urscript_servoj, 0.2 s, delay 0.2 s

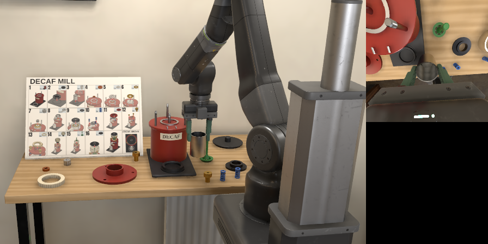R joints -25 32 103 0 45 26, 457 112 129, 0 0 -100, -1 -100 0, 53. Torso joints 491. Base. Camera -926 435 652, 93 -18 -32, -18 -98 3
servoj([-0.4360, 0.5601, 1.7934, -0.0051, 0.7903, 0.4534])
rq_move(133)
set_torso([0.491])
set_base([0.000, 0.000, 0.0000])

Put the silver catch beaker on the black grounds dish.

servoj([-0.5792, 0.6578, 1.6872, 0.0036, 0.7954, 0.5902])
rq_move(146)
set_base([0.000, 0.000, -0.0002])
